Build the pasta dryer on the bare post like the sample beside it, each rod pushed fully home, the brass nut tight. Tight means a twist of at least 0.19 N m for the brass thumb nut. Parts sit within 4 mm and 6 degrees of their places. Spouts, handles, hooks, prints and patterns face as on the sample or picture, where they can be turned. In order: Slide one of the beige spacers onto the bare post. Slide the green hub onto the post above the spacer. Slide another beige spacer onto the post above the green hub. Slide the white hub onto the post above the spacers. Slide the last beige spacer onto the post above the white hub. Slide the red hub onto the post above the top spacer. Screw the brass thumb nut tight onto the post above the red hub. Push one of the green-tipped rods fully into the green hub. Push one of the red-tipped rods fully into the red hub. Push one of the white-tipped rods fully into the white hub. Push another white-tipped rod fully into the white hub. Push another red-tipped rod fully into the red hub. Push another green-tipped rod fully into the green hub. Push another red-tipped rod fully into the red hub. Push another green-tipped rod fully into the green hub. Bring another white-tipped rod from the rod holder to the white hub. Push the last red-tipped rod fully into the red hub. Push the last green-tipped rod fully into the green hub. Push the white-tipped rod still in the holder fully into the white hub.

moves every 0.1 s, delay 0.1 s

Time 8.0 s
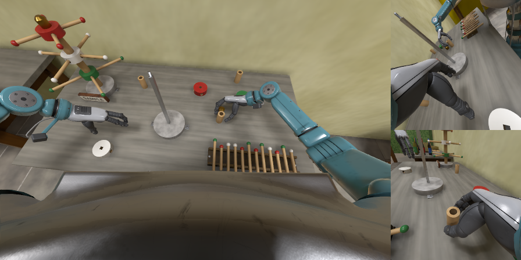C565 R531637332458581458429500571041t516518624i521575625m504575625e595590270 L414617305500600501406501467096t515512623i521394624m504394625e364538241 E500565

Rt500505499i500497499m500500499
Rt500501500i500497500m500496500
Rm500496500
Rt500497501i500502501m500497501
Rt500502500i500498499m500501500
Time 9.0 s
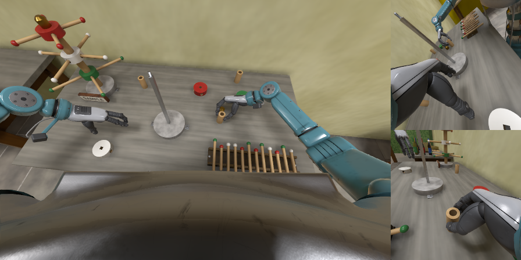C565 R531637332458581458429500571026t515526624i522568625m504567625e595590270 L414617305500600501406501467096t515512623i521394624m504394625e364538241 E500565

Ri499488497
hold
Rt501515496
hold
Ri499489497
hold
R499494500
R498482500
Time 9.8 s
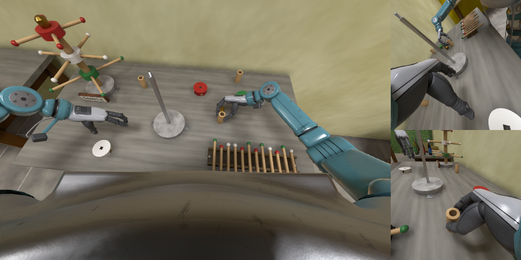C565 R531637332458581458429500571026t515526624i521567625m504566625e595590270 L414617305500600501406501467096t515512623i521394624m504394625e364538241 E500565

R494468500t502514496i500490497
R487459499
R479454498
R473454497
R471454497
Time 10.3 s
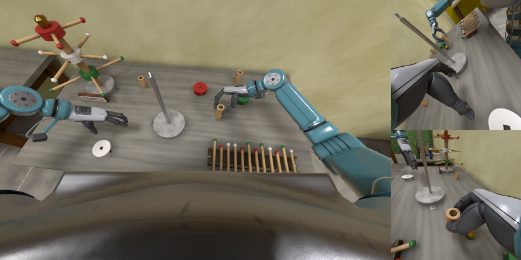C565 R525620331459581459429500571026t515526624i521567625m504566625e597587273 L414617305500600501406501467096t515512623i521394624m504394625e364538241 E500565

R470455497
R470455496
R471455496
R471455497
R471454497
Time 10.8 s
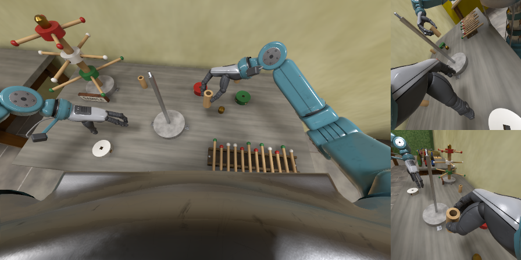C565 R509595329459581458429500571026t515526624i521567625m504566625e592582282 L414617305500600500406500467096t515512623i521394624m504394625e364538241 E500565

R471454497
R471455497
R470456497
R469456497
R467458497
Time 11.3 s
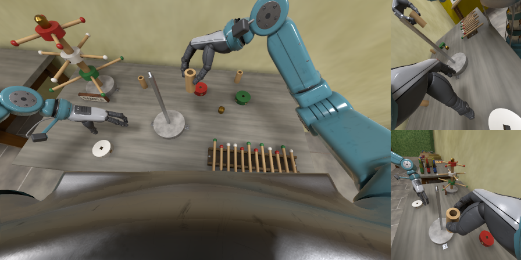C565 R492568327459581458429500570026t515526624i521567625m504566625e577569298 L414617305500600500406500467096t515512623i521394624m504394625e364538241 E500565

R464459496e473470521
R463464496e477464519
R463469496e476468514
R467480496e476479508
R476494497
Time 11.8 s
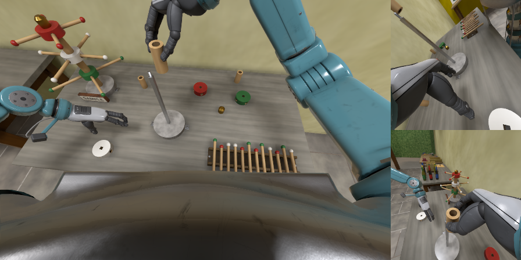C565 R474550325459581458429500570026t515526624i521567625m504566625e566555306 L414617305500600501406500467096t515512623i521394624m504394625e364538241 E500565

R486502499
R495502500
hold
hold
hold
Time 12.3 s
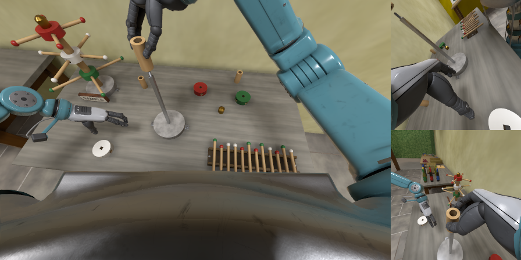C565 R467549324459581458429500570026t515526624i521567625m504566625e560553307 L414617305500600500406501467096t515512623i521394624m504394625e364538241 E500565

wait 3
R499507500501500499500
R498513501502500498500
R498517501
R499518500
R500520499t502515497i499489497m500495498
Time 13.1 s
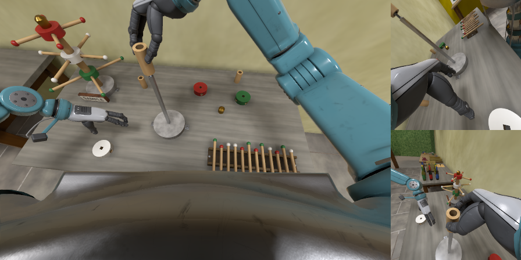C565 R467554324460582460429500570026t515526624i521567625m504566625e561555306 L414617305500600501406501467096t515512623i521394624m504394625e364538241 E500565

R500522500
R500530500
R500539500
R500546500
R500548500t501514496i500490497m501496498
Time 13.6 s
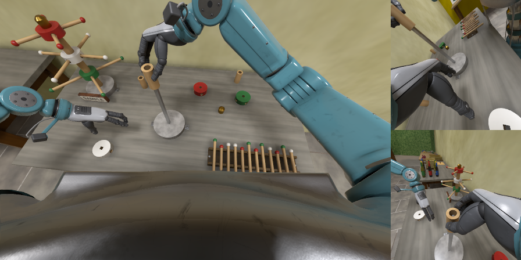C565 R467569324460582460429500570026t516526624i521567625m504566625e563565303 L414617305500600501406501467096t515512623i521394624m504394625e364538241 E500565

R500549500t501513497i500491498
R500549500m500497499
R500550500t501514497i499490498m500496499
R500550500t501515496i499489497
R500549499t501514496i499490497
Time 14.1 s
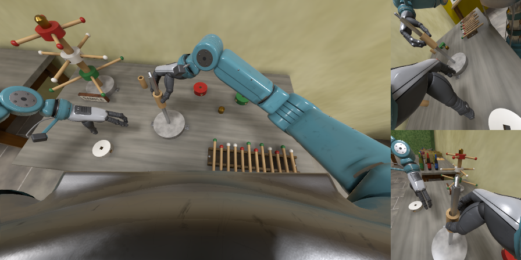C565 R467595324460582460429500570026t515526624i521567626m504566625e565578295 L414617305500600501406501467096t515512623i521394624m504394625e364538241 E500565

R500549500t501513497i500491497
R500548500t501512498m500497499e499514489
R500545500t501513497m500496499e497511490
R500535500t501515496i500490497m500496498
R500525499
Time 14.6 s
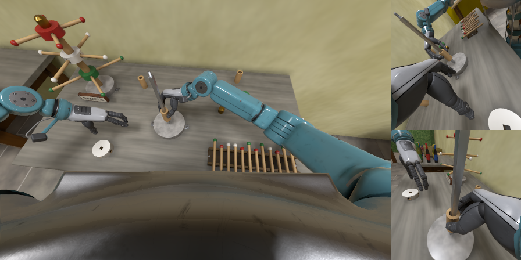C565 R467621324460582459429500570026t515526625i521567625m504566625e564586288 L414617305500600500406501467096t515512623i521394624m504394625e364538241 E500565

R500517499t501514497i499490498
R500512500
R500506500t501514496i499489497
hold
Ri500490497
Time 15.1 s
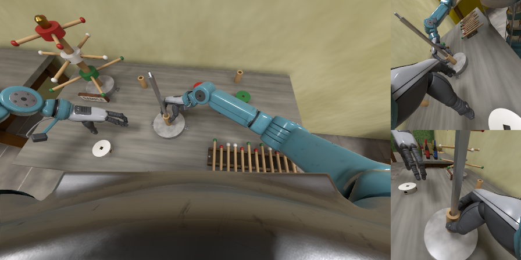C565 R466630325460582460429500570026t515526624i521567625m504566624e563589286 L414617305500600501406501467096t515512623i521394624m504394625e364538241 E500565

hold
Rt501511497i499492498m500497499
Rt500504500i499497500m500499500
Rt500499500i500501500m500501500
Rt500499500i500501500
Rt500498500i500502500m500502500
Rt500498500i500502500m500503500
Rt500494500i500506500m500506500
Rt500490500i500511500m500512501
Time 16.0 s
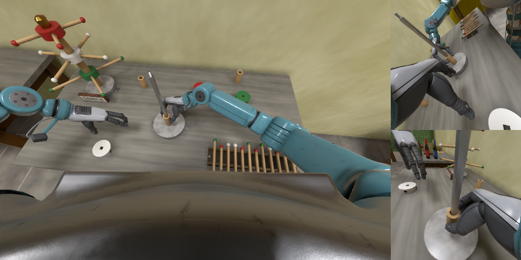C565 R467630324460582460429500570031t516523624i521569626m504569624e563589286 L414617305500600500406501467096t515512623i521394624m504394625e364538241 E500565

Rt500485500i500515500m500516501
Rt500483500i500517500m500518501
Rt500482500i500518500m500518500
Rt500482499i500515500m500518500
Rt500487499i500513499m500513500
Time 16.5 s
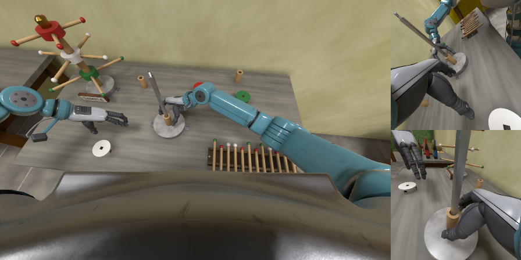C565 R467630324460582460429500571074t515503625i521591626m504591626e563589286 L414617305500600501406501467096t515512623i521394624m504394625e364538241 E500565

hold
hold
hold
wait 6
R501498501
R505489505
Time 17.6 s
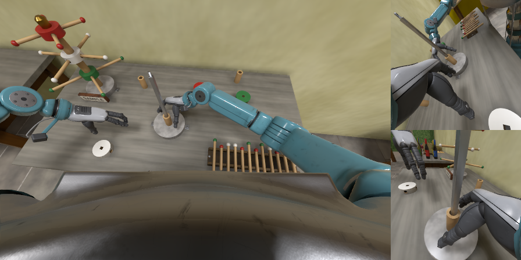C565 R467630324460582460429500571096t515490624i521604625m504604626e563589286 L414617305500600501406501467096t515512623i521394624m504394625e364538241 E500565

R510480510
R516476513500501500500
R521478513500504500500
R532485512500509500500
R542494511500514500500
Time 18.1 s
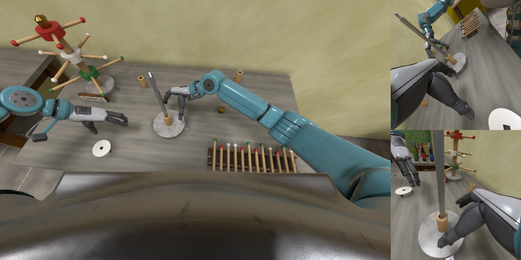C565 R475620330458582462432500574096t515490624i521604625m504604626e568586288 L414617305500600501406501467096t515512623i521394624m504394625e364538241 E500565

R549501510500517500500
R550505509500518501500
R550507508500519501500
R549508508500519500500
R549508507499519500500
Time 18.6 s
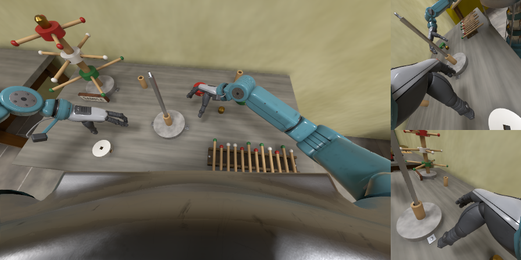C565 R500621336447582478460499592096t515490624i521604625m504604626e589588278 L414617305500600501406501467096t515512623i521394624m504394625e364538241 E500565

R549508507500519500500
R549508507500519500500e526498475
R549508508500519500500
R549508508500519500500
R549508508500519500500
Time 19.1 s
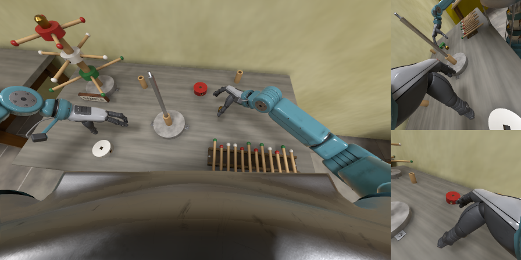C565 R527625341442582497495499600096t515490624i521604625m504604626e603588264 L414617305500600501406501467096t515512623i521394624m504394625e364538241 E500565

R549508507500519500500
R548508507500520500500
R548508508500520500500
R548508508500519500500
R548507508500519500500
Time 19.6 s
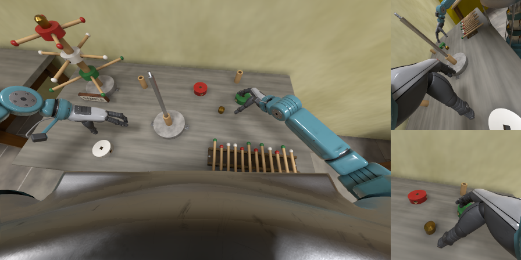C565 R553629347444581518531500595096t515490624i521604625m504604626e609588252 L414617305500600501406501467096t515512623i521394624m504394625e364538241 E500565

R547508508500519500500
R543508509500519500500
R537508510500517500500e495506497
R523508512500513500500e492506503
R510506512500508500500
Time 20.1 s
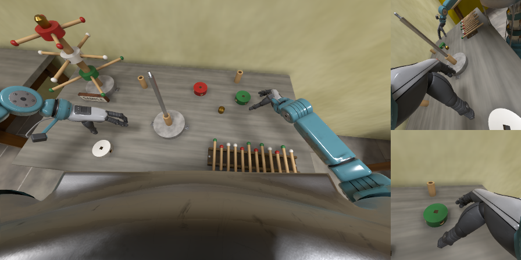C565 R576633352453581535560501580096t515490624i521604625m504604626e609590246 L414617305500600500406501467096t515512623i521394624m504394625e364538241 E500565

R503504508500504500500
hold
hold
hold
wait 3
R490502508t500503501i500497501
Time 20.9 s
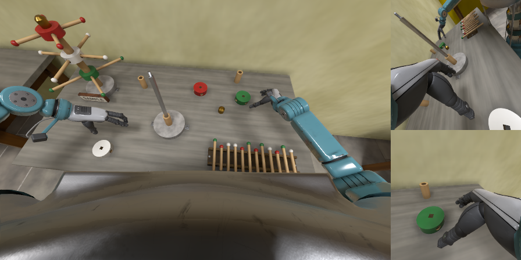C565 R578635355454581538564501577096t515490624i521604625m504604626e606592248 L414617305500600500406501467096t515512623i521394624m504394625e364538241 E500565

R479506516t500502501m500498500
R474513521
R474518520500500499500
R480518515
R488516509
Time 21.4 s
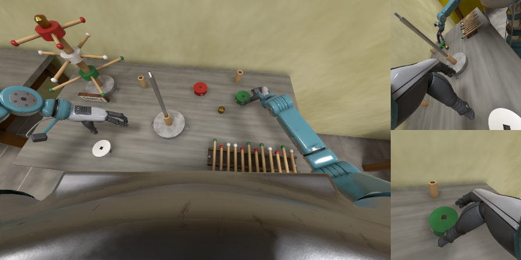C565 R568640363455581537564500577095t515492624i521601626m504603626e596597256 L414617305500600500406500467096t515512623i521394624m504394625e364538241 E500565

R495509505
hold
hold
hold
Rt500505500i500497500m500495500
Rt500511500i500491500m500490500
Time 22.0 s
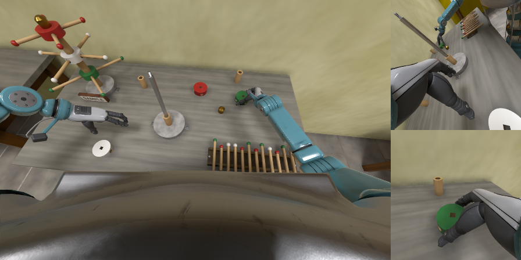C565 R564644366455581538564500577095t515492624i521601626m504602626e591598258 L414617305500600501406501467096t515512623i521394624m504394625e364538241 E500565

Ri500490499m500489499
Rt500507499i500493499m500496500
Rt500497499i500501500m500496500
Rt500511501i500492501m500495500
R500500500t501529500i499480500m500489499
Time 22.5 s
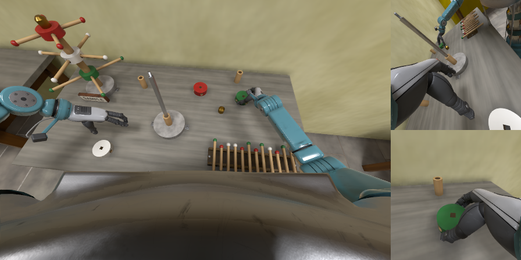C565 R565644365455581538564500577076t515501625i521592626m504591625e591598258 L414617305500600500406501467096t515512623i521394624m504394625e364538241 E500565

Rt503545492i499469496m501483497
Rt503544492m501482497
Ri500470496
Rt502540494i500473497m500484498
Rt501536496i499476498m500486499
Rt501532496i499478498m500488499
Rt501530497i499480499
Rt501529497
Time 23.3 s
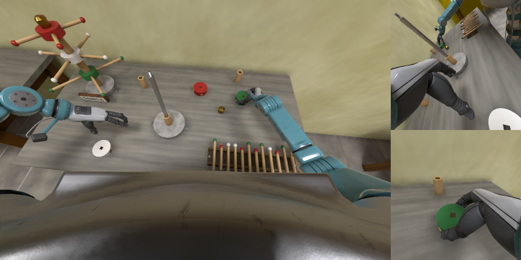C565 R565644366455581538564500577070t515504625i521588626m504589625e591598258 L414617305500600501406501467096t515512623i521394624m504394625e364538241 E500565

Rt501528498i500482499m500489499
R499494499t501526498i500483499m500490499
R498483499500499500500t501524499i500484499m500491499
R493472498500495500500t501522499i500485499
R484464495499490500500t501521500i500486500m500492500
R475461492499485500500t501520500i500487500e521485507
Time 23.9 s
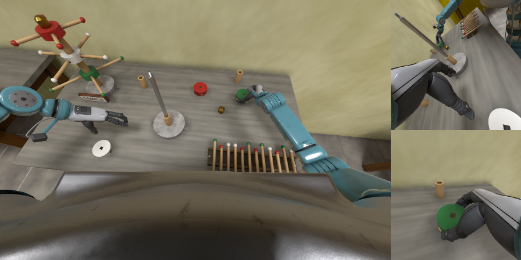C565 R563638365454581536562500579071t515503625i521588626m504589625e594597258 L414617305500600501406501467096t515512623i521394624m504394625e364538241 E500565

R471460490499482500500
R470462489498481500500t501523499i500486500
R469463489498480501500t501525499i499484500m500491499
R468463490499480501500
R468464490499481500500t501525499
